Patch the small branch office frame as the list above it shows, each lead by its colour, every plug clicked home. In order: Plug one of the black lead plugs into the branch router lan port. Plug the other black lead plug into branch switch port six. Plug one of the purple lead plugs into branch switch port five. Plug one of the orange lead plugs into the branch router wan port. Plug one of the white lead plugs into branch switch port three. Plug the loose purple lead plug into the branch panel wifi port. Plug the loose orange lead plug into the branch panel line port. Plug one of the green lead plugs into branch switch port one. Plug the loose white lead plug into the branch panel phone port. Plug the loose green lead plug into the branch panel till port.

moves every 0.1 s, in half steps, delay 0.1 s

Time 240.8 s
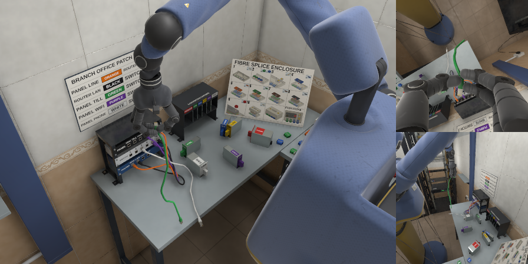C542 R464682451500600500402500482000t500487659i515506661m485513661e547569519

hold
hold
hold
hold
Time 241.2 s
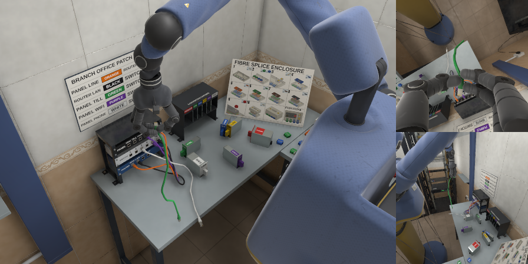C542 R464682451500600500402500482000t500487659i515506661m485513661e547569519

hold
hold
hold
hold
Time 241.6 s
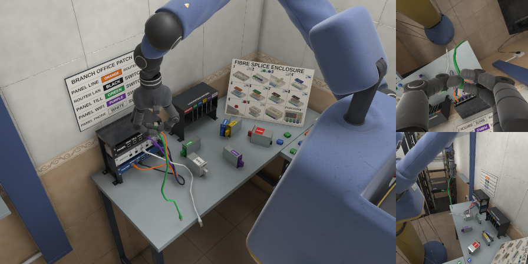C542 R464682451500600500402500482000t500487659i515506661m485513661e547569519

hold
hold
hold
hold
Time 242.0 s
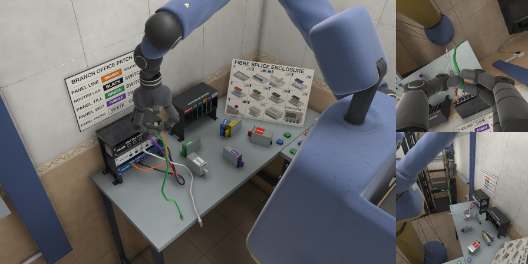C542 R464682451500600500402500482000t500487659i515506661m485513661e547569519

hold
hold
hold
hold
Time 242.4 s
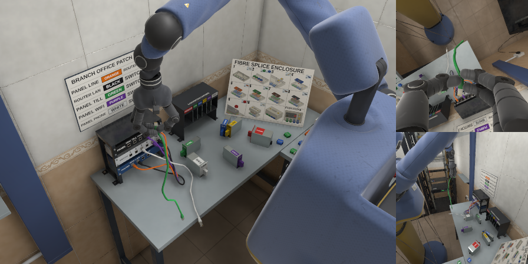C542 R464682451500600500402500482000t500487659i515506661m485513661e547569519

hold
hold
hold
R502504483500510500500
R500508468500520500500
